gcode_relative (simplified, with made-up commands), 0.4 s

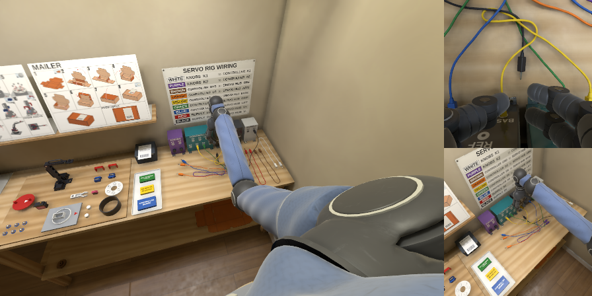R 888 -520 114, 0 0 -100, 43 90 0, 19, tips 0 -21 177, 15 20 178, -15 20 178. Base. Head -34 45. Camera 126 -51 944, 59 -39 -71, -55 -83 0

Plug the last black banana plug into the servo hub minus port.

G91 G1 X0.0 Y1.9 Z0.4 A0.2 B-0.5 C-0.2 S18.5
